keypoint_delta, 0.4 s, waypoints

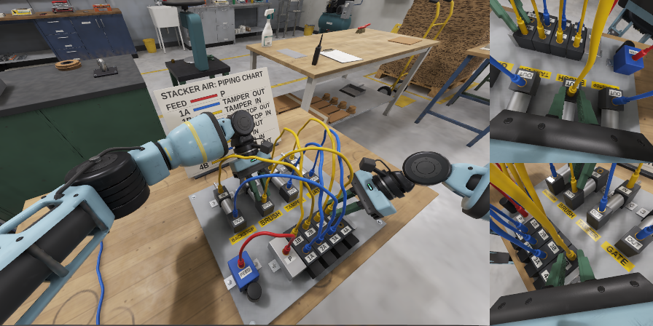R 242 435 247, -66 75 -1, -1 0 100, 22. L 50 435 293, 34 75 -56, -86 1 -51, 22. Base. Head 0 46. Camera 495, 0 72 69, 100 0 0

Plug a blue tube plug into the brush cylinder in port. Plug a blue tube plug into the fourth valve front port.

R531459494 L480474530500501500500501500 B500500500
